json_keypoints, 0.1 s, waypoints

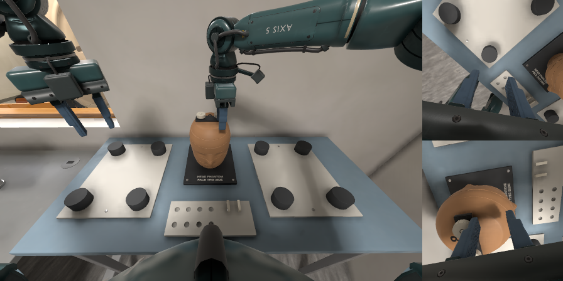R 480 -31 229, 0 -1 -100, -100 -8 0, 41. L 370 252 286, 0 0 -100, 55 -83 0, 42. Base. Head 0 40. Camera 113 -1 460, 77 0 -64, 0 -100 0
{"right": {"points": [479.9, -29.9, 349.1, 510.2, -28.2, 229.1, 449.6, -33.0, 229.1]}, "left": {"points": [369.7, 252.3, 406.1, 387.2, 226.4, 286.2, 352.9, 277.9, 286.0]}, "base": [0.0, 0.0, 0.000], "head": [0.001, 0.701]}

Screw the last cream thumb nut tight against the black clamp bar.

{"right": {"points": [488.3, -12.9, 349.2, 518.8, -10.0, 229.1, 457.2, -15.5, 229.3]}, "left": {"points": [370.3, 253.2, 405.3, 387.8, 227.2, 285.4, 353.5, 278.6, 285.2]}, "base": [0.2, 0.2, 0.000], "head": [-0.006, 0.692]}
